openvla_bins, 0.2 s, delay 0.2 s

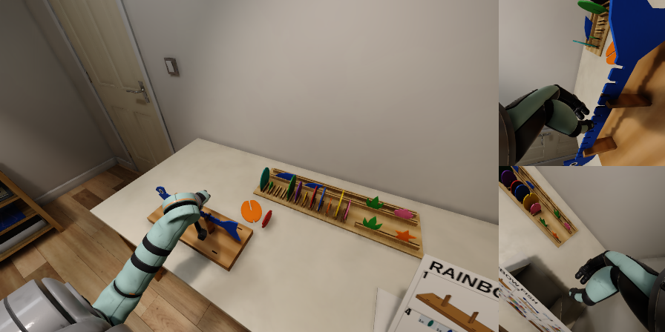R 552 78 256, -20 96 20, 46 -9 88, 18, tips 13 24 104, 18 55 105, 3 55 105. L -175 138 653, -40 48 78, -47 62 -63, 10, tips 13 -28 104, 17 -51 105, 3 -51 105. Base. Head 30 33. Camera 1403, -5 -78 -62

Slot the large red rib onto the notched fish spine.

128 128 128 128 128 128 57 128 128 128 128 128 128 128 128 128 164 123 133 128 157 151 32 128 128 128 128 128 128 128 128 128 128 128 128 128 128
